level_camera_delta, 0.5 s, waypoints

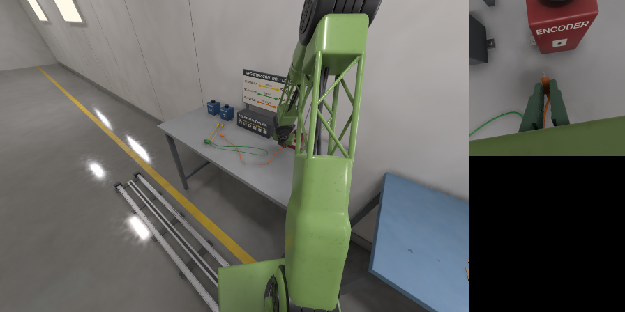R 314 602 779, 31 87 38, 83 -4 -56, 12. Base. Head -7 41. Camera 654, 0 66 75, 100 0 0

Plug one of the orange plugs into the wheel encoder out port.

R540511497504511503488 B500500500
